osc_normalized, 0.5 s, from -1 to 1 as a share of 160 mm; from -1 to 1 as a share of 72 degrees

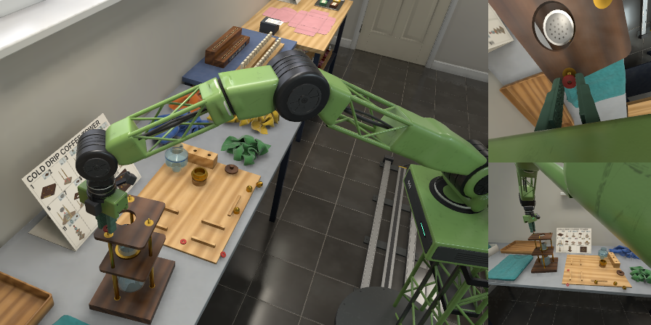R 1056 352 334, 0 0 -100, -94 35 0, 20. Base. Camera 722 1068 1189, 1 -78 -63, -99 -10 10

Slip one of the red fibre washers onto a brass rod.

[0.000, -0.002, -0.115, 0.000, 0.000, 0.000, 1.00, 0.000, 0.000, 0.000]
